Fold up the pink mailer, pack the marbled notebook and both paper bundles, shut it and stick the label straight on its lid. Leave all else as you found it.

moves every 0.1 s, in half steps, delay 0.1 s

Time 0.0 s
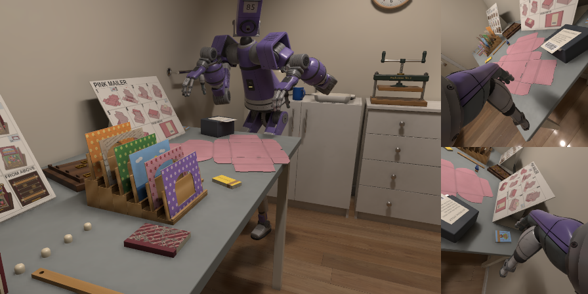C515 R470540660500600500431500428096t515488623i521606624m504606625r487607622e503550719 L568548603500600500569500572096t515512623i521394624m504394625r487393622e636527667

hold
B500501500
B499503499
B498506499
B497510498
B496514498
B494517497
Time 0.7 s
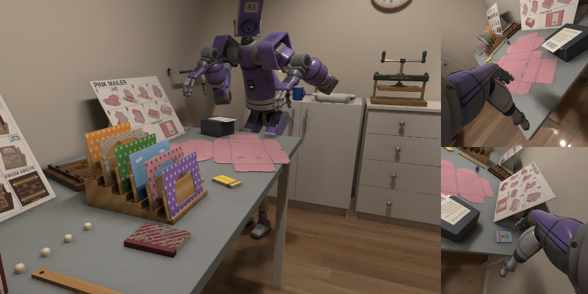C515 R472540660500600500430500428096t515488623i521606624m504606625r487607622e506550718 L570548602500600500570500572096t515512623i521394624m504394625r487393622e638527666

B493519497
B493522496
B493525496
B492527495
B490530495
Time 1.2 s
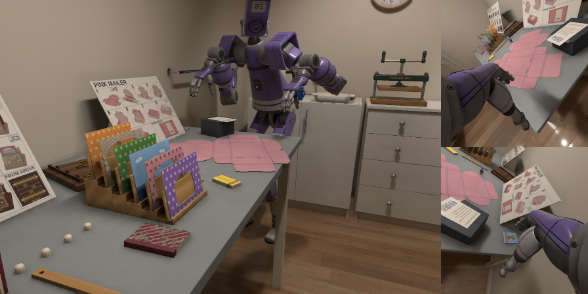C515 R481540656500600500429500429096t515488623i521606624m504606625r487607622e515550714 L578548597500600500571500571096t515512623i521394624m504394625r487393622e647527660

B490532495
B489533495
B489534494
B489536494
B488538493
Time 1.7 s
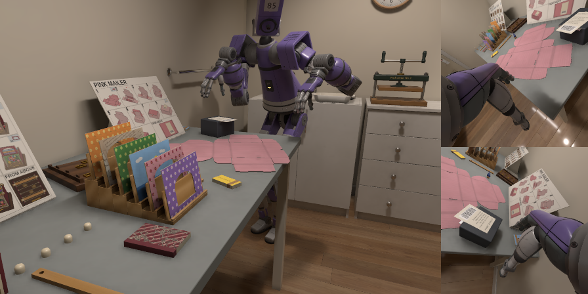C515 R496540649500600500428500431096t515488623i521606624m504606625r487607622e531550706 L592548588500600500572500569096t515512623i521394624m504394625r487393622e662527650

B488538493
B488539493
B488540494
B487540494
B487540493
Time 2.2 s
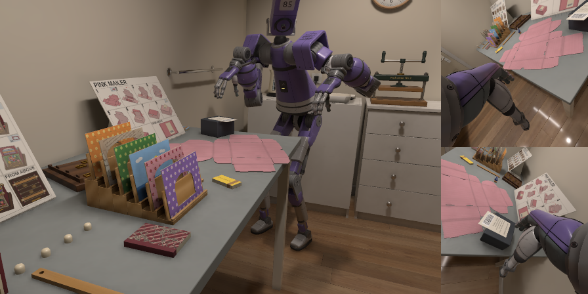C515 R513540640500600500426500432096t515488623i521606624m504606625r487607622e549550697 L607548577500600500574500568096t515512623i521394624m504394625r487393622e679527637

B488539493
B488539493
B488538494
B488537494
B489535494
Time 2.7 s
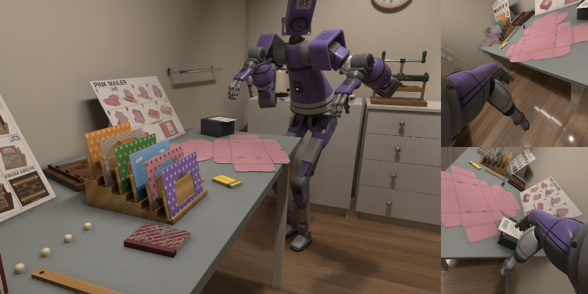C515 R530540631500600500425500434096t515488623i521606624m504606625r487607622e568550687 L623548566500600500575500566096t515512623i521394624m504394625r487393622e696527624

B490533494
B490530495
B491528495
B492526496
B493524496
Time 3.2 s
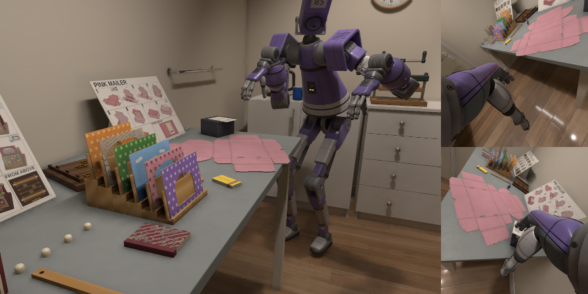C515 R544540624500600500423500436096t515488623i521606624m504606625r487607622e583550679 L635548557500600500577500564096t515512623i521394624m504394625r487393622e710527613

B493521496
B494518497
B495515498
B496512498
B497509498
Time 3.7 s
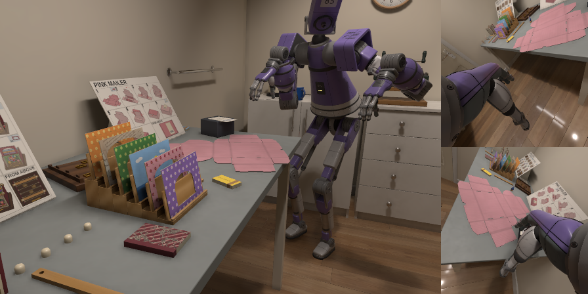C515 R553539619500600500423500437096t515488623i521606624m504606625r487607622e592550673 L643548551500600500577500563096t515512623i521394624m504394625r487393622e718527606

B499505499
hold
B500501499
B500502498
B500504498
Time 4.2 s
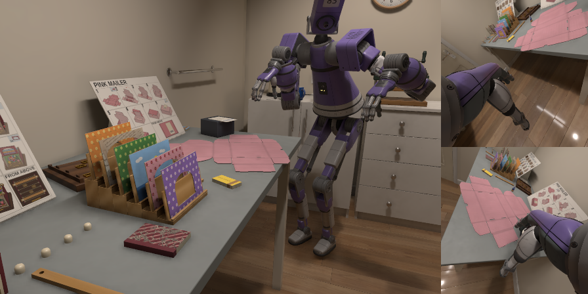C515 R554540618500600500422500437096t515488623i521606624m504606625r487607622e594550672 L644548549500600500578500563096t515512623i521394624m504394625r487393622e720527604

B500506497
B500508495
B500509494
B500510494
B500512493
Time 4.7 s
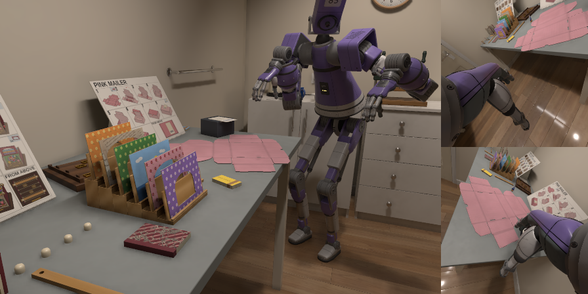C515 R555540617500600500421500438096t515488623i521606624m504606625r487607622e596550670 L645548547500600500579500562096t515512623i521394624m504394625r487393622e721527600

B500514491
B500515490
B500517489
B500518488
B501520487
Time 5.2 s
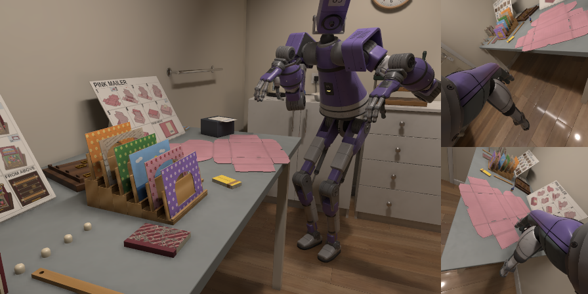C515 R557540614500600500419500441096t515488623i521606624m504606625r487607622e600550666 L644548541500600500581500559096t515512623i521394624m504394625r487393622e722527592

B501521487
B501523486
B500524485
B500525483
B501526483
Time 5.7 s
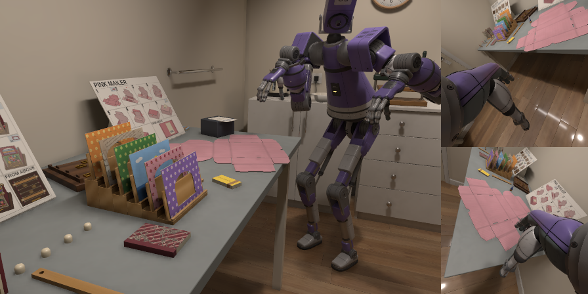C515 R560540609500600500416500445096t515488623i521606624m504606625r487607622e606550659 L643548532500600500584500555096t515512623i521394624m504394625r487393622e724527579

B501527482
B501529481
B501530481
B501531480
B501532479
